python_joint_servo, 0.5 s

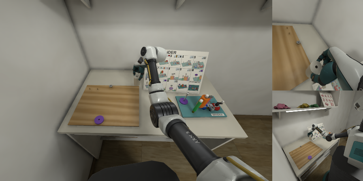R joints 57 -4 67 23 -91 -17, 667 -103 137, -10 18 -98, 87 50 0, 24, tips 15 19 124, 15 73 125, 6 44 67, -10 40 59, -21 40 53. Torso joints 317. Base. Head -8 43. Camera 103 -13 598, 68 -10 -72, -14 -99 1
arm.servo_j([1.003, -0.072, 1.168, 0.394, -1.584, -0.294])
arm.gripper.move(0.024)
arm.move_thumb(0.015, 0.019, 0.124)
arm.move_index(0.015, 0.073, 0.125)
arm.move_middle(0.006, 0.044, 0.067)
arm.move_ring(-0.010, 0.040, 0.059)
arm.move_little(-0.021, 0.040, 0.053)
torso.move(0.317)
base.move(0.000, 0.000, 0.000)
head.move(-0.141, 0.752)

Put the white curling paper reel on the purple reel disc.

arm.servo_j([0.894, 0.174, 1.465, 0.650, -1.784, -0.263])
arm.gripper.move(0.010)
arm.move_thumb(0.016, 0.030, 0.122)
arm.move_index(0.016, 0.062, 0.123)
arm.move_middle(0.006, 0.044, 0.063)
arm.move_ring(-0.010, 0.042, 0.056)
arm.move_little(-0.021, 0.041, 0.051)
